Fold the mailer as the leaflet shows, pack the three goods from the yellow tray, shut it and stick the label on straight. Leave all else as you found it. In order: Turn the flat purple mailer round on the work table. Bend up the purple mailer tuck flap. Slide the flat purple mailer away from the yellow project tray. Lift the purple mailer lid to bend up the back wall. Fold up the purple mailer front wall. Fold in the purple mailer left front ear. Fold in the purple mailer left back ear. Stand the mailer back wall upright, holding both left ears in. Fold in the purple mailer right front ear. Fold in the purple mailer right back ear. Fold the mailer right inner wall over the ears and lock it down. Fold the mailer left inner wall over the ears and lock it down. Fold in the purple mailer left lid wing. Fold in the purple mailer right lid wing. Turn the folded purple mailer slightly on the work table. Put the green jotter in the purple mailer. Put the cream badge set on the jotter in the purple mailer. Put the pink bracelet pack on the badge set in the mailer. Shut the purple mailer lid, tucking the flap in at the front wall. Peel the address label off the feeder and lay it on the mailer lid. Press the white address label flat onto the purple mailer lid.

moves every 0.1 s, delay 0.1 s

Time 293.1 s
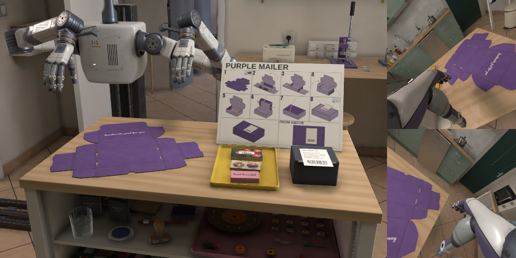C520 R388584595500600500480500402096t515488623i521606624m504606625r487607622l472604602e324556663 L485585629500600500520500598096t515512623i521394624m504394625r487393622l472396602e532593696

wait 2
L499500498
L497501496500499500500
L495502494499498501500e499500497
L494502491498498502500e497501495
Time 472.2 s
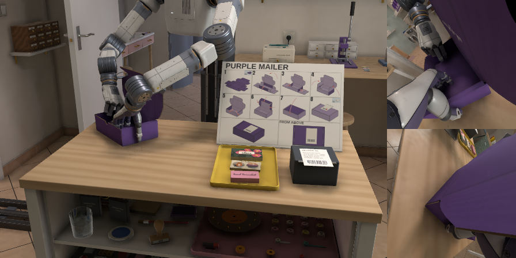C520 R416629631470595491562512422009t516538625i523562624m506561623r490544555l478542551e402573733 L442631594505600503564499423064t515493624i521418626m504411625r488418622l472417609e520549601

R500506500 L499501500500500499500
R501518506501501497500 L499502500
R502529512502501496500 L499503501500500499500
R502531514503501497500
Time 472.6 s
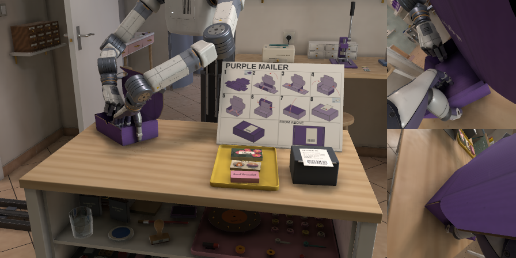C520 R416630631471595490561510422010t516537625i523562624m506561623r489543554l478542551e403573733 L442631594506600503564499423063t514492624i521418626m504411625r488418622l472417609e519549601

R498501499500500500500 L498502499500500500500
R496500497 L498502498
hold
hold
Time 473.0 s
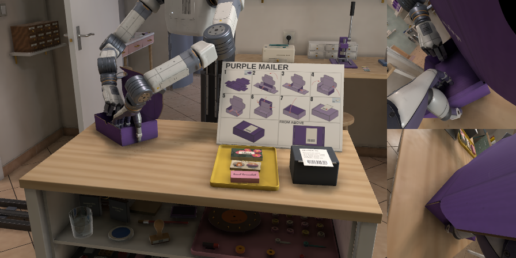C520 R416630631470595491562512422010t516537625i523562624m506561623r490544555l478542551e403573733 L442631594505600503564499423063t515492624i521418626m504411625r488418622l472417609e520549601

hold
hold
R500505500
R501516506501501497500 L500502501500500499500
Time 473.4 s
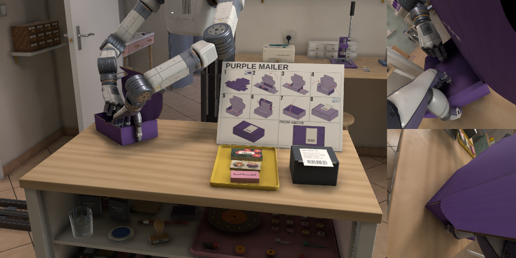C520 R416630631470595490561511422010t516537625i523562624m506561623r490544555l478542551e403573733 L442631594505600503564499423063t515492624i521418626m504411625r488418622l472417609e519549601

R503527513503501497500 L501503501500501498500
R503529514504501497500 L501504501
R502529513
L499505500500500499500
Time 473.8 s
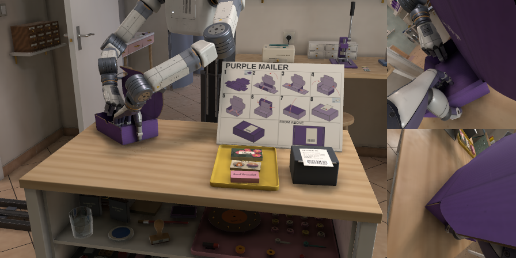C520 R417630632471595492561512422011t515536625i523562624m506561623r489543553l478542551e403573733 L443630595506600503563498423063t515491624i521418626m504410625r488418622l472417609e519549601

L499504499
Rl500500501
R501526512t501517495i500501500m500501501l500500501
R500517512t501514496i500502500m500502501l501500500
R500507512t501513496m500503501l501500500
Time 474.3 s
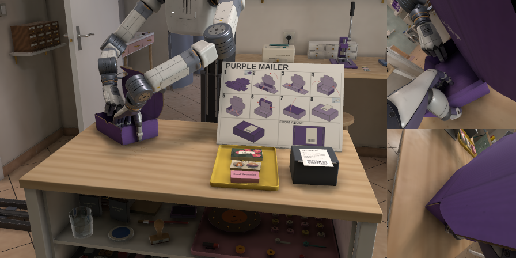C520 R417630632471595492561512422011t515536625i523562624m506562623r489543553l477542551e403573733 L443631595506600503564499423063t515491624i521418626m504410625r488418622l472417609e519549601

R499501510t501511497i500502501
R499498506498501497500t501510497i500502501r500499503
R498498504493500495500t501508497m500501500r500499502l501500501 Lt500502500i500497500r500496500l500495500
R498498503489500492500t501507498i500501500r500498502l501499502 Lt500499500i500499500r500501500l500499501
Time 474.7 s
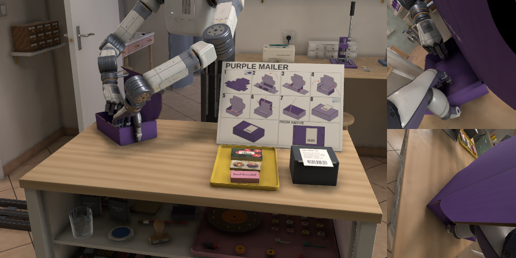C520 R417629635474596493561511422011t515538625i523565625m506564624r489543556l478542551e401573737 L442631595506600503563499423061t515488624i521417626m504408625r488418622l472417609e519550601

R498499503487501490500m501501501r500499502 Lt500502500i500498500r500496500l500497500
R497500502487501490500t500505499r500499502 Lt500503500m500507500l501499500
R498501502491501494500l501500501 Lm500508500l500498500
Ri500501500 Li500499500m500508500l500499500
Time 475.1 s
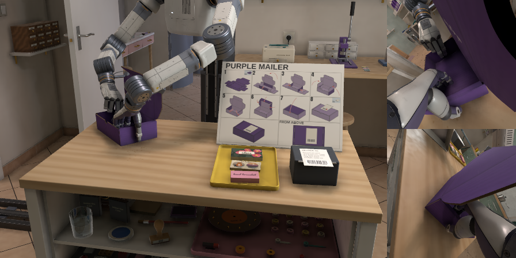C520 R417628635485596478561492421012t515539625i523566625m506566625r489543558l478541553e401575743 L442631595507600503563498423063t515490624i521415626m504410625r488415622l472413609e519549601

R499502500500500499500r500499501 Lm500505500
Rl500500501
Rt500506498i500499500m500499500
hold
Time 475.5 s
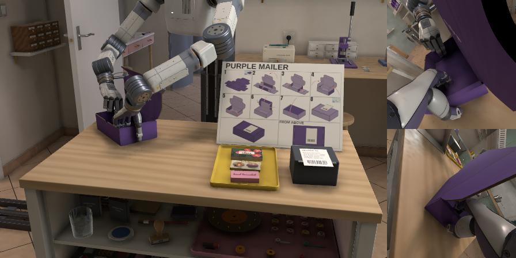C520 R417628635487596476561489422010t515540624i523566625m507565625r490542560l478541554e401575745 L442631595507600503563498423061t515492624i521415626m504417625r487414622l472412609e519549601

Lm500500501
hold
Rt500505499 Lm500499500
Rt501507498i500499500m500499500r500499501 Lm500498500
Rt502519492i500493498m499493497
Rt504532483i499486495m499487494r500500499 Lm500497500
Rt506539477i498483494m499484492r500500498l501500498
Rr500501498l501501498 Lm500497500
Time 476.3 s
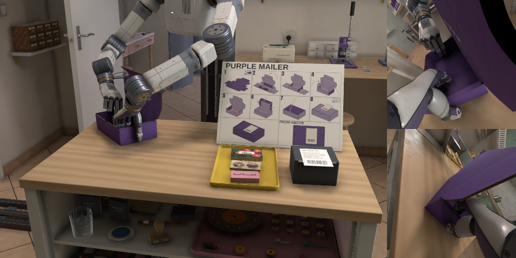C520 R417628635487596476561489422005t515542624i523563624m506562624r490542560l478541554e401575745 L442631595507600503563498423062t515492624i521415626m504416625r487414622l472412609e519549601

Rt505538477r500501498 Lm500497501
Ri498485494r500500498l500501498
R500502499t505537478r500500498
R500502498503501502500t505536479m499487494
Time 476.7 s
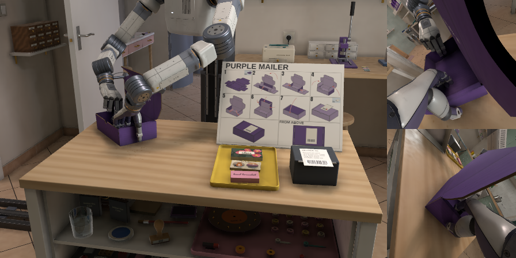C520 R417628635487596476561489422003t515543624i523562624m506561623r490544558l478542552e401575745 L442631595507600503563498423062t515492624i521415626m504415625r487414622l472412609e519549601

R501503498506503504500t505535480i498486495 Lm500497500
R501504498508503505500
R501506498509501506500
R500509498506500504500t504534481m499488495r500500499
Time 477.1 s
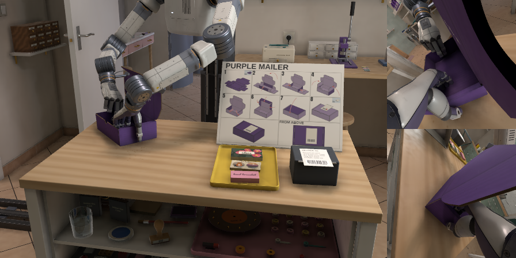C520 R417628635479597486559501419003t515543624i523562624m506561623r490544557l478542551e402574740 L442631595507600503563498423063t515492624i521415626m504414625r487414622l472412609e519549601

R500511499t504533481i498487495
R499514500t505534481m500488495
R499517500 Lm500500501
R499519500 Lm500502500
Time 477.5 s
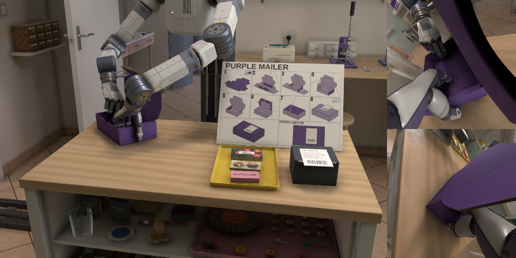C520 R417628635478597486559502419003t515543624i522561624m506561623r490544556l478542551e402574740 L443631595507600503563498423063t515492624i521415626m504412625r487414622l472412609e519549601

R499521500
R499522500503500500500
R499523500
hold
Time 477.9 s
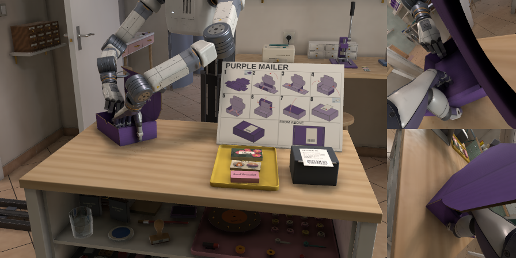C520 R417628635477596486559502419003t515542624i522561623m506560623r490544556l478542551e402575739 L443631595507600502563498423063t515492624i521415626m504414625r487414622l472412609e519549601

hold
hold
hold
hold
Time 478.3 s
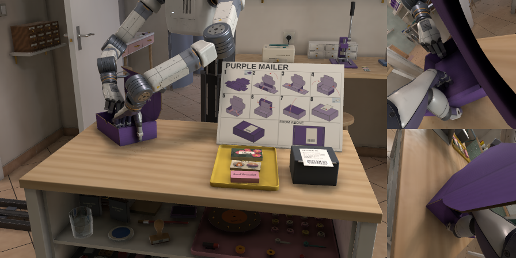C520 R417629635477596486559502420003t515542624i522561623m506560622r490544555l478542551e402575739 L443631595507600502563498423063t515492624i521415626m504414625r487414622l472412609e519549601

R499521501t505533482i499489496m499490496
R499514500501500499500t502517493i500495498m500495498
R500507500500500498500t500499500i500501500m501500500
R500503499t500498500i500502500m500502500
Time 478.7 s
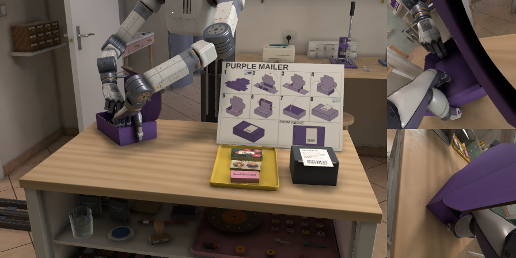C520 R417629635477596485559502420004t515541624i523561623m506560623r490544556l478542551e402575739 L443631595507600503563498423063t515492624i521415626m504414625r487414622l472412609e519549601

R499499499500501499500t500496500i500504500m500504500
R499494500498502495500t500483499i500513501m500513501r500498503l500499502
R498489500495502491500t501470499i500522502m500522502r500499504l501498503
R497487501494503489500t500477500i501517502m500517502r500498506l501498506
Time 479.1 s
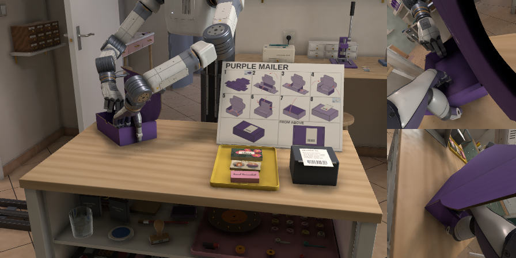C520 R417627634483597484558497419025t515530624i523570624m507569623r490542557l478541552e402575741 L442631594507600503563498423062t515492624i521415626m504414625r487414622l472412609e519549601

R497486501496503488500t500489500i501507500m500506501r500499503
R498480499503501489500i501498500r500500502l500500503
R499474497509499491500m500499500r500500502l500500502
R499476496512499491500
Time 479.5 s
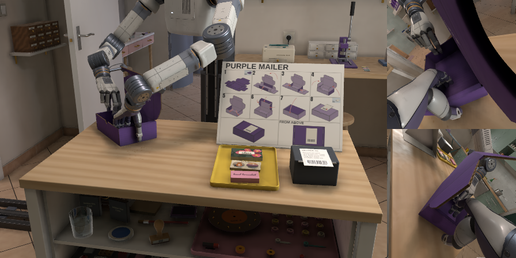C520 R417619634498599484554487417052t515513624i524581625m507580625r490542562l478540557e400574743 L442631595507600503563498423062t515492624i521415626m504415625r487414622l472412609e519549601

R500482496511499491500r500500502l500500502
R500490497507499495500r500500502
Rl501500501
Rr500499501
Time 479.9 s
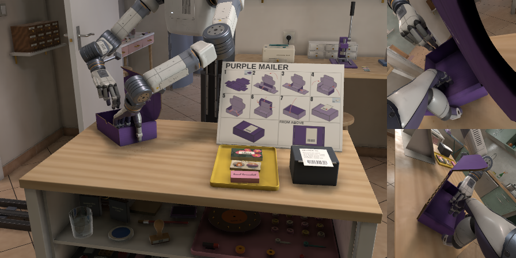C520 R417613634507600497555494417052t515513624i524580625m507581625r490541565l478539559e397569735 L442631594507600503563498423062t515492624i521415626m504415625r487414622l472412609e519549601

Rr500499501
Lm500499501
hold
R500500501
R500499503
R501499503
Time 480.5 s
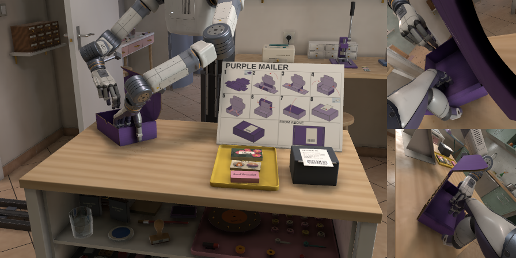C520 R417613634507600497555494417052t515513624i524580625m507581625r490540566l479539560e397569735 L442631595507600503563498423063t515492624i521415626m504414626r487414622l472412609e519549601

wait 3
Ri500501500
Rt500495501i499507501m499503501r500499504l500499501
Rt500486501i498516501m499512501r500499521l501496511
Rt500479500i497519500m498520501r497522548l499507535
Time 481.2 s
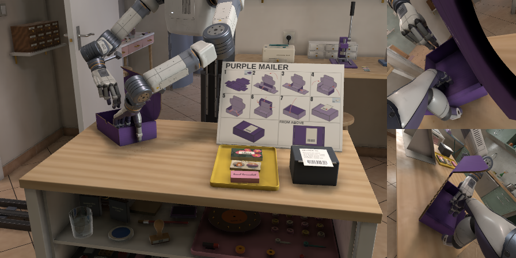C520 R418612635507600497555494417058t515510625i524584626m506582625r490539569l479539561e397569736 L442631595506600503563498423063t515492624i521415626m504414626r487414622l472412609e519549601

Rt500481498i498515499m498521500r497551551l495538547
Rt500488498i499510498m498514499r497563531l491565529
Rr500545507l494556507 Lm500501500
Rr501521498l498530493
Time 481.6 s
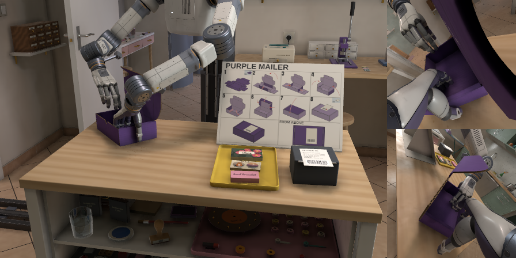C520 R418612635507600497555494417096t515489623i521604625m504605626r487593624l472586609e397569736 L442631595506600503563498423063t515492624i521415626m504414626r487414622l472412609e519549601

Rr501508499l500510496
hold
hold
Lm500499500
hold
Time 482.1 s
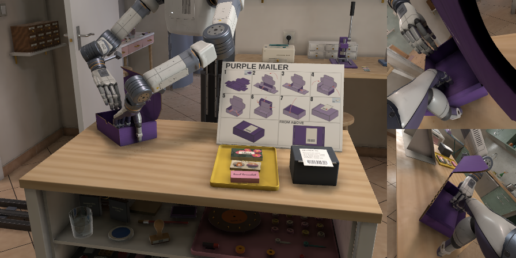C520 R418612635507600497555494417096t515488623i521605624m504606625r488607622l472604602e397569736 L442631594507600503563498423062t515492624i521415626m504415625r487414622l472412609e519549601

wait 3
R498499501500502498500t500502501i500499501m500499500r500499500 L500501499500501499500
R493493510502509492500t500516501i500485501m500488500r500488500l501492504 L500498492499505497500
R488486519503518485500i500489501 L501495486497509495500
R486484525503522482500t501512501i500489500m500488500r500490499 L500500490497507495500
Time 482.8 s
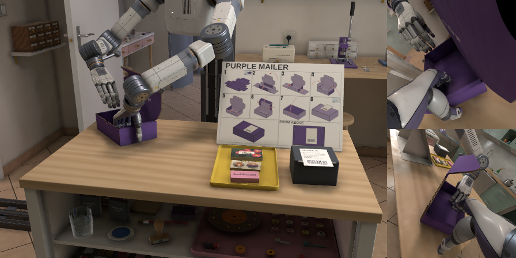C520 R416610637514599498547492412087t514495624i521596626m504599625r488600622l472600605e397569738 L443631592509600502559496420063t515492624i521415626m504414625r488414622l472412609e517549601

R488484528503523481500i500490499m500488500r500489500l500494503 L499509497
R495484531504523481500t500502499i500489500m500488500r500489500l500489503 L500517500
R502485534504523481500t500501498i500488500m500488500r500488500l500488503 L502523499
R510487539504523481500t500506499i500495500m500495500r500495500l500492501 L503524498m499498502
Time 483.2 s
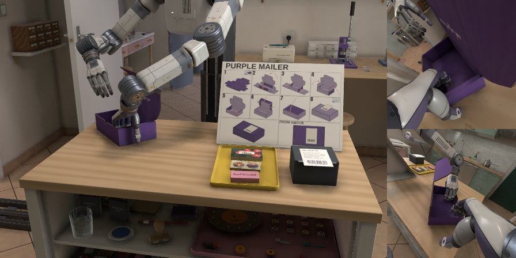C520 R414602652542590492507489401062t515505625i521582625m504582625r488584622l473586609e396571760 L442631591510600501556495417061t515492624i521416625m505417623r488414622l473412609e511550603

R515491541504523481500t500509499i500496500m500495500r500495500l500495500e509497560
R521495538503523481500t500505500i500499500m500499500r500496500l500496500
R526500531502522481500t500508499i500493499m500495499 L503523497497500496500i500497500m498495503
R532509518500522483500t500504500i500499500m500499500 Li499497501
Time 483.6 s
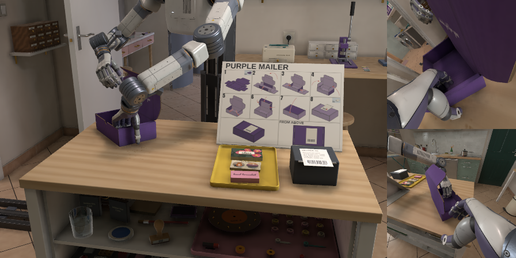C520 R422598668558579481475494403051t515512624i521578625m504579625r488579622l472581609e399570779 L442632591509600502555497417060t515492624i521416625m505418623r488415621l473412609e511550604

R534515508499521484500t500510499i500495499m500497499 Lm497494504
R521511500499513490500t499500500i500503500m500501500 Li499496501m497493504
Rt500499500 Lm497494504
Lm498493504
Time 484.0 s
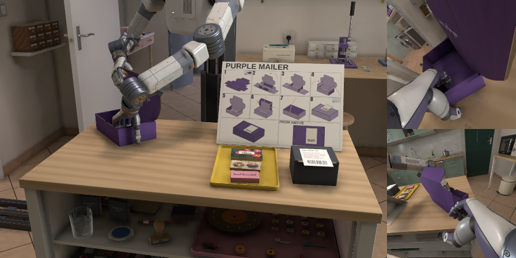C520 R434601672564568465452500412044t515517624i521576625m504577625r488578622l472580609e412574792 L442632591508600503555498417061t515492624i521416625m504417623r488414622l473412609e510550604

R496503496
Li500495500m497492504
hold
L502523498m497491504
R495502494 Li500495501m497491505
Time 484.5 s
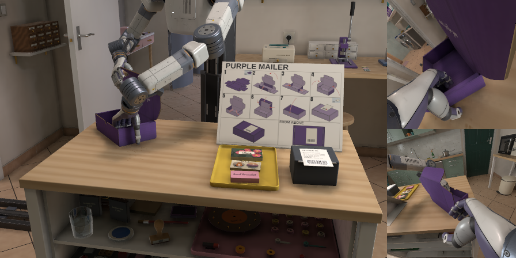C520 R434601672564568465453500412046t515517624i521577625m504577625r488578622l472580609e412574792 L442632591508600503555498416061t515492624i521416625m504417623r488414622l473412609e510550604

R494503493 Lm497490505
Li500494500
Lm497488505
Lm496488505
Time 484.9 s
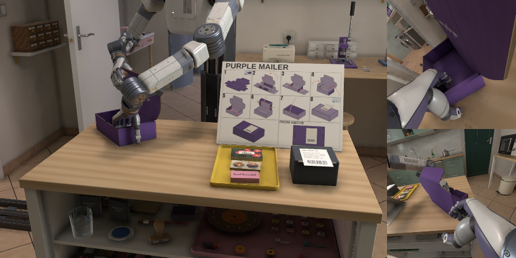C520 R433602671564568465453500412046t515517624i521577625m504577625r488578622l472580609e411575791 L442632591508600503555498416061t515492624i521416626m504417624r488414622l473412609e510550604

hold
R500503490500502499500 Li500501500
R507505475500508498500 Li500504500m496486505
R508506465500512498500
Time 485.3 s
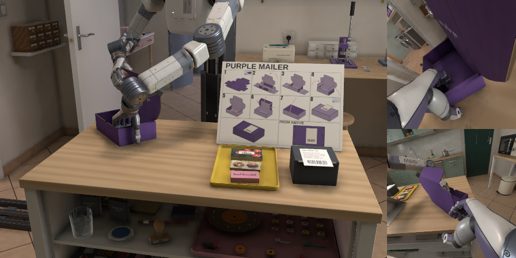C520 R434602669564568463451500413046t515517624i521577625m504577625r488578622l472580609e415579788 L442632591507600502555498416062t515492624i521411625m505419624r488414622l473412609e511550604

R496504468500511499500 Li500503500m496485505
R483503475500509500500 Li500503500m495484505
R476503479500508500500
R476502478501507500500
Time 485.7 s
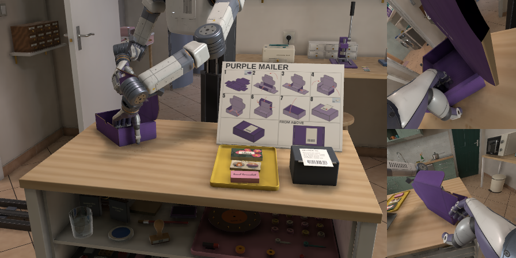C520 R432603658558567454438500422045t515517624i521578625m504576625r488578622l472580609e423586780 L442632591507600502555498416061t515492624i521414625m504418624r488414622l473412609e511550604

R481502476502507501500m500503501 Lm495484504
R487502474502507501500m500504501 Li501502500
R494502472502508501500m501505501 Lm496483504
R501502472502509502500
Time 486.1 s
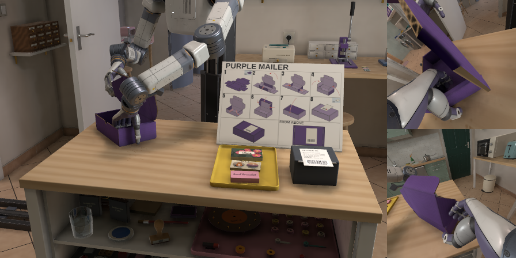C520 R426603649553568449430501429044t515516624i521575625m504578625r488578622l472580609e427590770 L442632591508600502555498416061t515492624i521414625m504418624r488414622l473412609e511550604

R510502473503510503500i501504501m501500500
R516502475504509503500i501506502m500499500
R519502478505508502500i501507502e523506476 Lm495483504
R517502482504506502500m499499500e512502483 Li500502501
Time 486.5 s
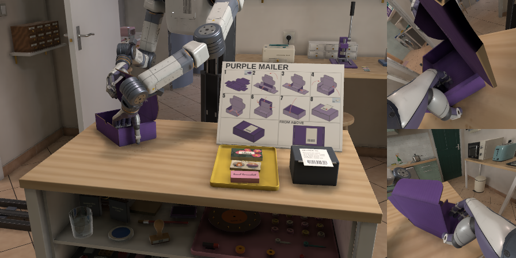C520 R431602640542572445421500439047t515516624i521578626m505579626r488578622l472580609e439595759 L442632591508600502555498417061t515492624i521414625m504417623r488414622l473412609e511550604

R509502489502503501500i501502500e504501492 Lm495483504
hold
Ri501499499 Li500503500
Ri500498499
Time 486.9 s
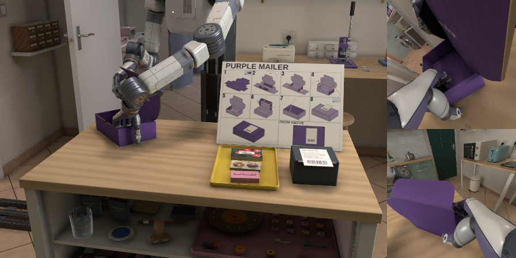C520 R435602638539574445418500443048t515516624i521581626m504578626r488578622l472580609e440595756 L442632591508600503555498417062t515492624i521414626m504417624r488414622l473412609e511550604

Rt500504501i500501500m500494500r500495500l500496500
Rt500504500i500501500
Rt500504500i500501500m500494500r500495500l500496500
Rt500505500m500494500r500495500l500496500 Li500504500m496483504
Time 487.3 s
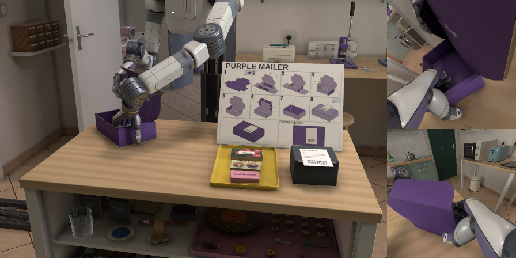C520 R435602638539574445418500442043t515520624i521582625m504573626r488574622l472577609e440595757 L442632591508600503555498417062t515492624i521414625m504417624r488414622l473412609e511550604

Rm500494500r500495500l500496500
Rt500504500m500497500r500495500l500496500
Rt500504500m500500499r500495500l500495500
Rt500504500r500495500l500495500 Li500504501
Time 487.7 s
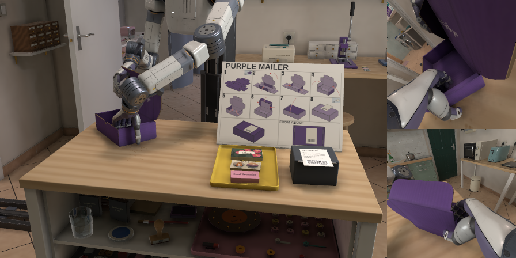C520 R435602638539574445418500442036t515524625i521582625m504569626r488569622l472573609e440595757 L442632591508600503555498416062t515492624i521414625m504417623r488414622l473412609e511550604

Rt500504500r500495500l500495500
Rt499504500r500495500l500494500
Rt499504500r500495500l500494500
Rt500504500r500495500l500494500
